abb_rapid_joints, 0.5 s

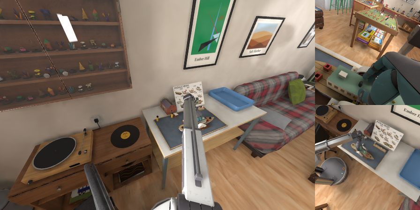R joints 30 89 286 -35 -111 145, 604 -465 122, 1 -30 -95, -100 -6 1, 24, tips 15 28 122, 21 66 123, 4 68 123, -12 67 119, -28 69 108. Torso joints 635. Base. Camera 37 141 812, 77 -26 -58, -32 -95 0
MoveAbsJ [30.0,89.4,285.6,-35.4,-111.4,145.5], vmax, fine, tool0;
g_MoveTo 23.6;
Set_thumb [15.3,28.4,121.9];
Set_index [20.7,66.3,123.1];
Set_middle [3.9,67.8,122.8];
Set_ring [-11.8,67.0,119.2];
Set_little [-27.6,69.2,107.9];
Set_torso [635.5];
Set_base [0.0,0.0,0.0];

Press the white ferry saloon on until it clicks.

MoveAbsJ [30.0,88.6,285.9,-35.2,-110.7,146.1], vmax, fine, tool0;
g_MoveTo 23.2;
Set_thumb [15.5,28.9,121.6];
Set_index [20.7,65.9,123.0];
Set_middle [3.9,66.9,122.7];
Set_ring [-12.1,67.8,119.4];
Set_little [-27.5,69.6,108.0];
Set_base [0.0,0.1,0.0];
